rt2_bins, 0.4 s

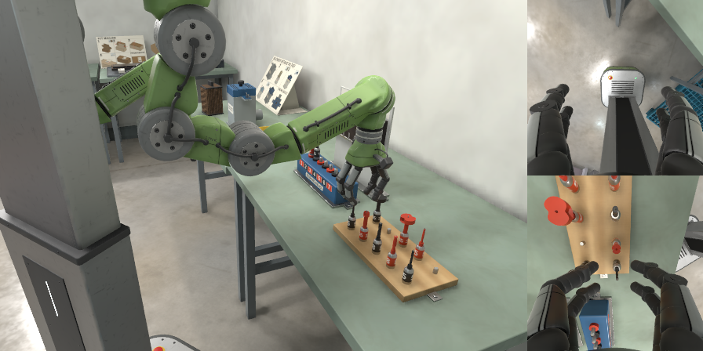R 386 -455 130, 0 0 -100, -78 62 0, 45, tips 18 -31 147, 18 30 147, -18 31 147, -18 -31 146. L 307 83 167, 0 0 -100, 0 -100 0, 126, tips 18 74 147, 18 -74 147, -18 -74 147, -18 74 147. Base. Camera -438 -663 588, 77 46 -44, 52 -86 0

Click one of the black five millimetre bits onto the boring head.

0 127 128 119 128 128 128 164 128 128 128 128 128 128 128 128 128 128 128 128 128 128 128 128 128 128 0 128 128 128 128 128 128 128 128 128 128 128 128 128 128 128
